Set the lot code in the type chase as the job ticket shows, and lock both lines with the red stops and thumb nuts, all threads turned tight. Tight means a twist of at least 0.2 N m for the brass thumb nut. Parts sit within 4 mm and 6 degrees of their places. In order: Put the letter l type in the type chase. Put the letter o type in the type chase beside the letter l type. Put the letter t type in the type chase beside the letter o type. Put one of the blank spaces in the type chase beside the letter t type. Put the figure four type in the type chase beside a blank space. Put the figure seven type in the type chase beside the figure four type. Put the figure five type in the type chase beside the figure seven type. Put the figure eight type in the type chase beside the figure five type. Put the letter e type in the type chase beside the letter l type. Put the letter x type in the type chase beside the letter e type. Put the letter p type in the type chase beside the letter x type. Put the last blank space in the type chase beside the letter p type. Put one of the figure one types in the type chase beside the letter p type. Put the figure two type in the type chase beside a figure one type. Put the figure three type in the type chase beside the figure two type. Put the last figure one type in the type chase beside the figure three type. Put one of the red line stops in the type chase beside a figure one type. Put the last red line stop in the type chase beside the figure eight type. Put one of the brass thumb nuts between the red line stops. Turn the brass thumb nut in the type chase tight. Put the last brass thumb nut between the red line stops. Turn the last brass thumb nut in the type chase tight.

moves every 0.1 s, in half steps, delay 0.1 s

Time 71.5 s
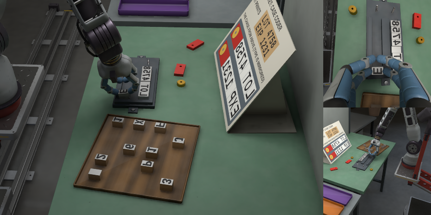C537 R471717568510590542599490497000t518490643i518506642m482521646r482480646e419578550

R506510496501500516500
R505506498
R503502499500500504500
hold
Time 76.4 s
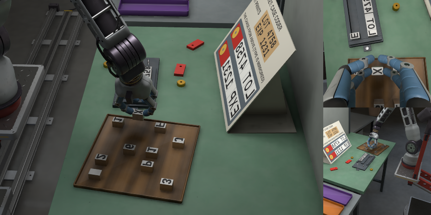C537 R483709541509591541598498482006t518487643i518509642m482521646r482480646e419579541

R464490603499486488500
R459498607500486487500
R462510602499486488500
R465522597499488488500
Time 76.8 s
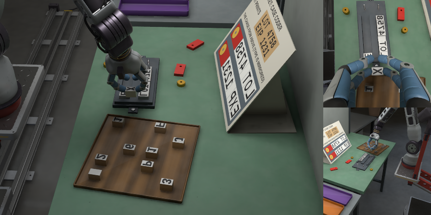C537 R476706562513590541599490491007t518486643i518509642m482521646r482480646e410575551

R477538569499492493500
R486544531502496496500
R497538505
hold
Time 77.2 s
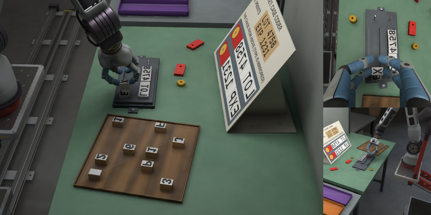C537 R471714574515590542599485496007t518486644i518509642m482521646r482480646e415576553

R501504498500500500500
hold
R500500500
hold
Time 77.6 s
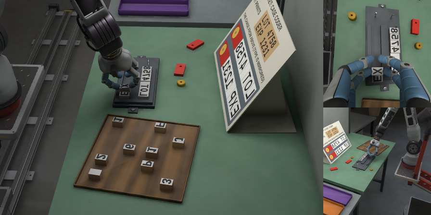C537 R472715574515590542599485496007t518486644i518509642m482521646r482480646e415577553

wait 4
R499502502500502500500
R496504503
R496506500501500503500
R501508498500500509500
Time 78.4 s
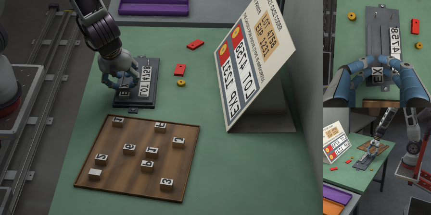C537 R471716574515590542599486495007t518486644i518509642m482521646r482480646e416577553

R506508496500500518500
R508510497501500521500
R507510495500500518500
hold
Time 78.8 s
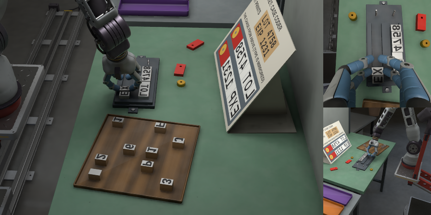C537 R472718573505591542600497495007t518486643i518509642m482521646r482480646e420579553

R503502499500500504500
hold
hold
hold
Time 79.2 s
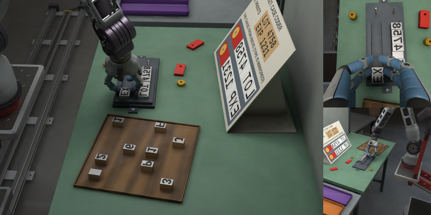C537 R472718573502591542600500495007t518486644i518509642m482521646r482480646e423580552

hold
Rt500499501i500502501m500490497r500510497
Rt500494502i500508503m500496499r500503499
Rt500488503i500515504m500504500r500495500
Rt500488502i500516503m500506500r500493500
Rm500507501r500493501
Rm500504501
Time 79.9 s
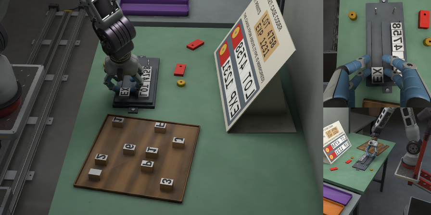C537 R472718573502591542600500495032t518475646i518523646m482525646r482475646e423580552

Rr500498500
hold
R500488500
R500470500
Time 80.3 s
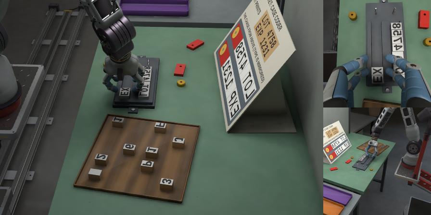C537 R472717573502591542600500495038t518473646i518527646m482528647r482472646e422580553

R504454479500502500500
R512452445500504500500
R521464414500504500500
R526482399500504500500
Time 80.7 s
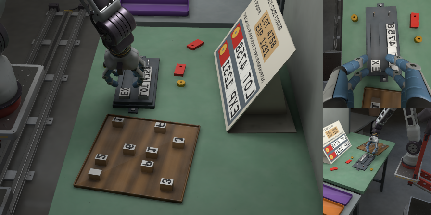C537 R475708563503591542600500493038t518473646i518527646m482528647r482472646e416577550

R527496393500506500500
R526502390500506500500
R527502388497506501500
R528500391497506501500
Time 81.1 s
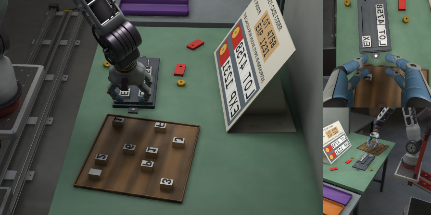C537 R481708541505591542599500489038t518473646i518527646m482528647r482472646e420580539

R528500391500506500500
R526500390500506500500
R526500390498506499500
R528500391498506499500
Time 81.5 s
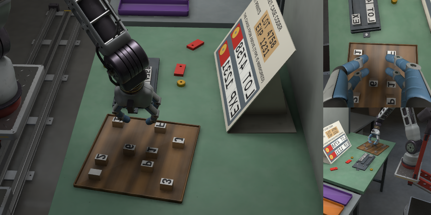C537 R486708518506591542599500485038t518473646i518527646m482528647r482472646e424585528

R527508393500508500500
R525518396
R520530420500504500500
R511542456
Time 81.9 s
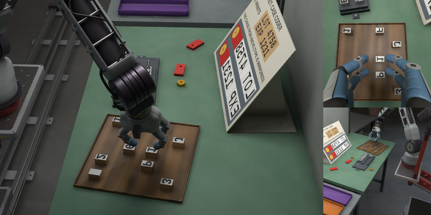C537 R492711497508590542598500481038t518473646i518527646m482528647r482472646e429594516

R505536487498502499500
R500520500
hold
hold
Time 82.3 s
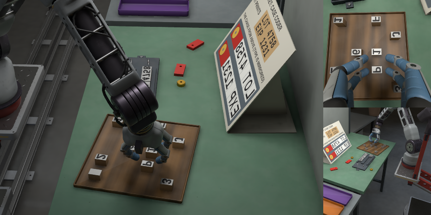C537 R492716496509591542598500480038t518473646i518527646m482528647r482472646e431596514

hold
R500514500t500503500i500497500m500496499r500503500
R498526499t500507500i500494500m500492499r500506500
R500526500t500510500i500491500m500489500r500509500
R500514500t500501500i500496500m500496500r500504500
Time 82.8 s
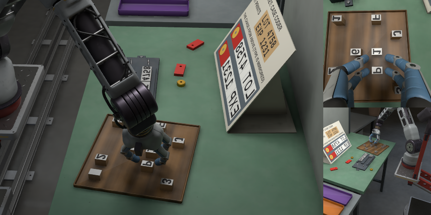C537 R492719496509591542598500480030t518477646i518524646m482523646r482476646e433598513

Rt500503499i500494499m500495499r500506499
R500498500t500505498i500491497m500491496r500510497
R500480500t500509497i500489496m500487495r500513495
R498460504t500506498m500488496r500513496
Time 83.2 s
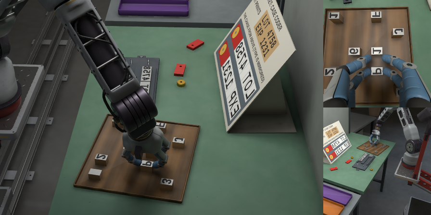C537 R492720496509591542598500480015t518483645i518515645m482520646r482478646e432597513

R495436520
R490426542i500499500
R484444572499496497500r500512496
R476476596500494496500
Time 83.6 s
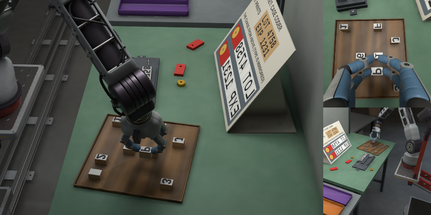C537 R490707502509591541598499480006t518487644i518509642m482520646r482479646e426589522

R475494608501492494500
R474498610501492494500
R474500610500494496500
R474500610500494496500
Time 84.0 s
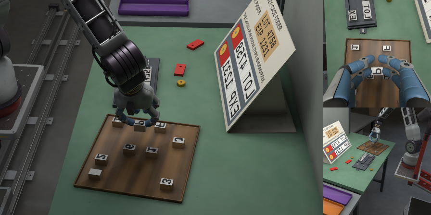C537 R486706521510590542599495485006t518487644i518510643m482520646r482479646e421583531

R474500610500494496500
R474500610499494493500
R474498610499494493500
R472498609501494494500
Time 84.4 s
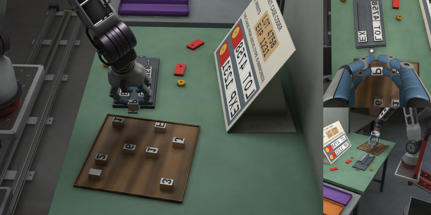C537 R480706547513590541599491490006t518487644i518510643m482520646r482479646e413577545

R474500610500494496500
R475502608500494496500
R475514604500494496500
R477528589503494495500
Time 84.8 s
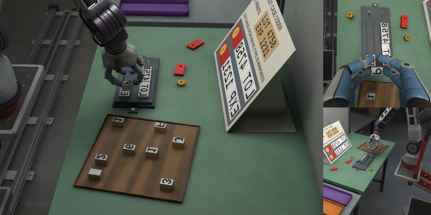C537 R474706569514590541599487494006t518487644i518510643m482520646r482479646e408574554

R487542556502496496500
R496544521
R499530502
hold
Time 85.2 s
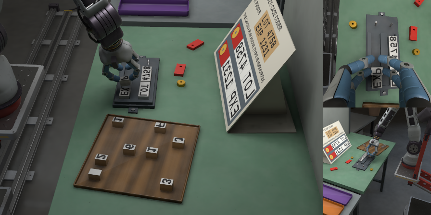C537 R472713579515590541599485496006t518487644i518510643m482520646r482479646e413576556

hold
hold
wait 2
R503502499
R503506499
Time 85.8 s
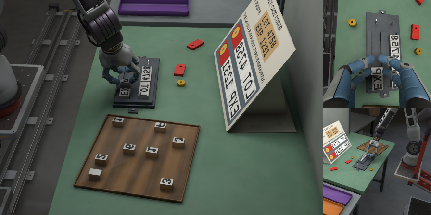C537 R472714579515590542599485496006t518487644i518510643m482520646r482479646e415576556

R503510499
R500508500
R497506501
R498506499501500507500
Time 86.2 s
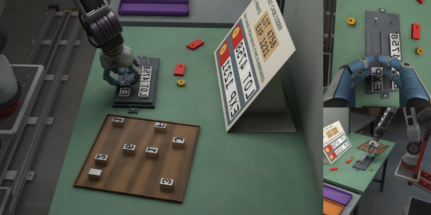C537 R472716579515590542599485496006t518487644i518510643m482520646r482479646e417577556

R504508497501500516500
R509510496502500519500
R509510496500500518500
R506508496500500513500
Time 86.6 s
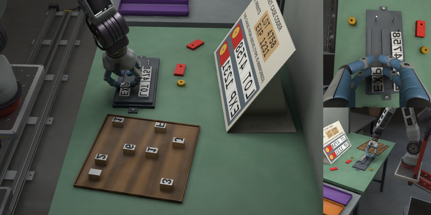C537 R473718578506590542600495496006t518487644i518510643m482520646r482479646e422580555

hold
hold
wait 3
Rt500496501i500504501m500493498r500508498
Rt500490502i500512503m500501500r500500499
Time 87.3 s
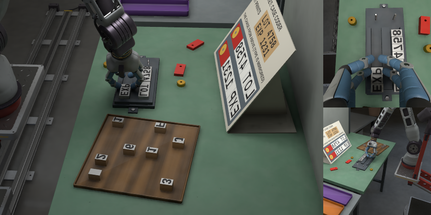C537 R473718578502591542600500496006t518487644i518510643m482520646r482479646e423580555

Rt500486503i500517504m500507501r500495501
Rt500489502m500508501r500494501
Ri500509501r500494501
Rm500503500
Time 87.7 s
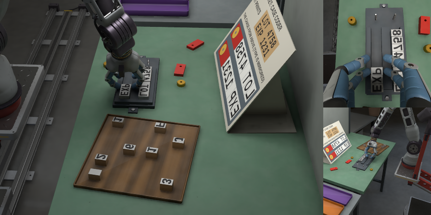C537 R473719578502591542600500496035t518474646i518525647m482526647r482475646e423580555

hold
R500498500
R500482500m500502500
R499462493m500501500
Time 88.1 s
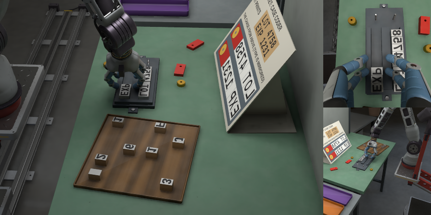C537 R473717578502591542600500496039t518473647i518528646m482527647r482471647e422580555

R494452463500502500500r500501500
R490454430
R485472405499504502500
R483490395499506502500
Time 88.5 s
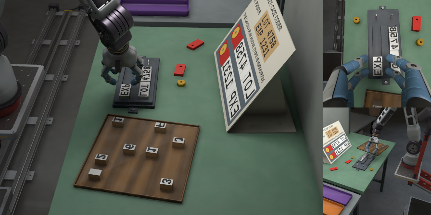C537 R471708566503591542600499494039t518473647i518528646m482528647r482472647e413576551

R482500390499506502500
R482500388500506500500
R482502388500506500500
R482502388499506502500
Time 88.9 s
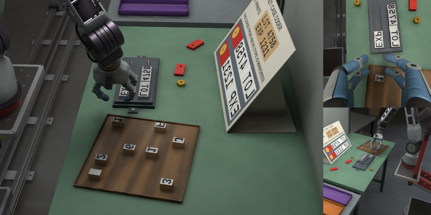C537 R468708543505590543599500490039t518473647i518528646m482528647r482472647e412577541

R482502388497506501500
R484502389497504501500
R483502391499504502500
R484500389499506502500
